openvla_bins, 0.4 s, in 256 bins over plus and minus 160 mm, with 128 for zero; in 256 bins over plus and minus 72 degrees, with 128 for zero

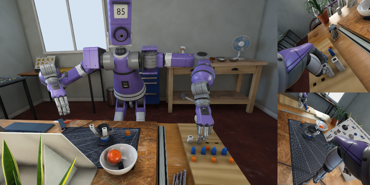R -394 85 778, 4 95 32, 63 22 -74, 96, tips 15 -12 123, 21 106 124, 4 106 125, -13 107 122. L 280 200 673, 4 95 32, 9 -32 94, 14, tips 15 -31 124, 24 -59 126, 6 -61 125, -10 -41 61. Base. Camera 479, -4 -95 -32

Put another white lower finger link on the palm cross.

128 128 128 128 128 128 255 128 128 128 128 128 128 128 128 128 128 128 128 121 96 119 128 132 129 1 128 128 128 128 128 128 128 128 128 128 128 126 128 128 128
